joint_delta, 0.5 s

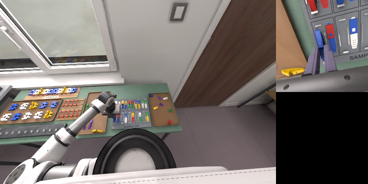R joints -96 73 107 131 115 90 -39, 542 147 60, 0 2 -100, 0 -100 -2, 11. Torso joints 637. Base. Camera 244 -5 720, 61 -4 -79, -6 -100 0

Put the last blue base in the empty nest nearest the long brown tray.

R499490521481508483512489 B500500500
